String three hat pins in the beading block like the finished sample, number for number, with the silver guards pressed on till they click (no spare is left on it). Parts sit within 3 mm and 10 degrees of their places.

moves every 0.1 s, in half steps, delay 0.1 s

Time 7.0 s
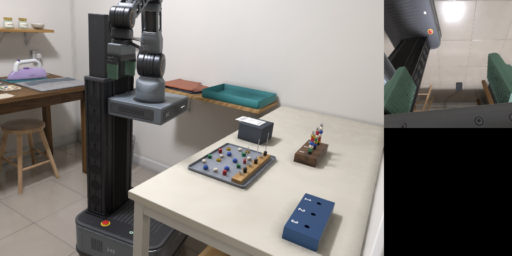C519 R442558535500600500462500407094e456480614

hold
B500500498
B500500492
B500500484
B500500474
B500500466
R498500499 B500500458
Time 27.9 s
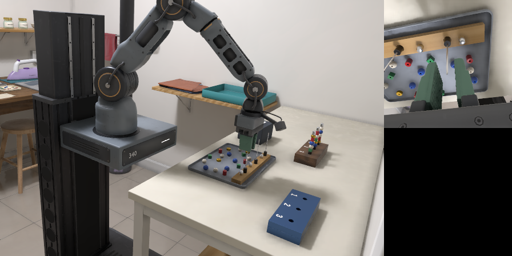C519 R552599486500600500446500416020e489494502

R500516500
R500510500
hold
hold
R500500500500500500481
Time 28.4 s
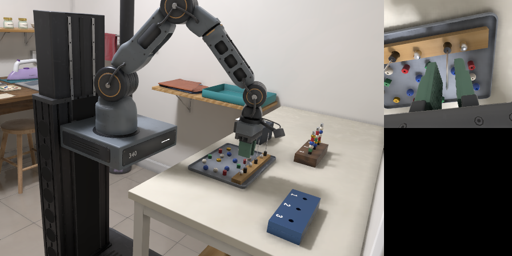C519 R552604486500600500446500416020e491496501

hold
hold
hold
hold
hold
hold
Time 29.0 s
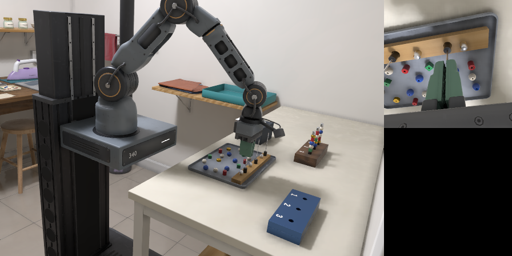C519 R552604486500600500446500416001e491496501

hold
R500476498
R501450492
R507434465
R515436435
R522450410
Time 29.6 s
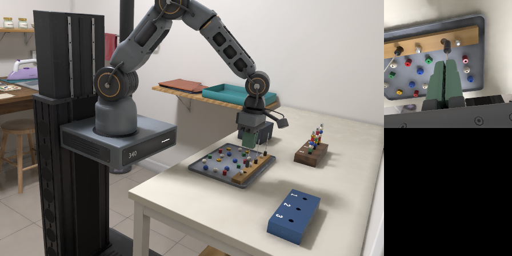C519 R553594482500600500446500416001e488493501

R524468396
R527484389
R527492387
R527498389
R525504388
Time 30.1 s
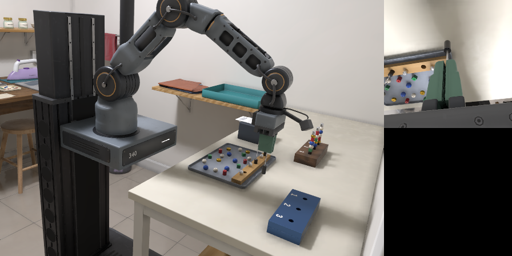C519 R560587454500600501446500416001e491499490

R525510388
R527514389
R527518391
R526522397
R519526420
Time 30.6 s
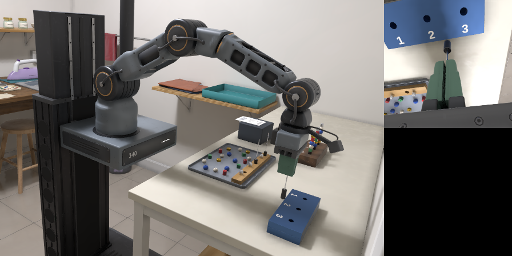C519 R566590425500600501446500416001e499516475

R513528445
R508518473
hold
hold
hold
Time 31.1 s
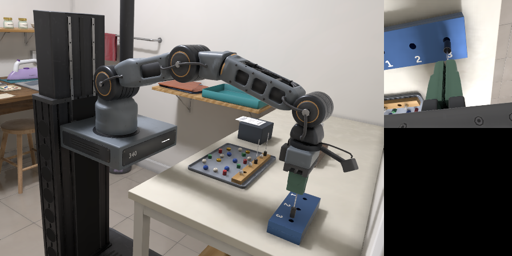C519 R568595415500600500446500416001e503531467

R502502500
R502508502
R502512502
R500512502
R500510500
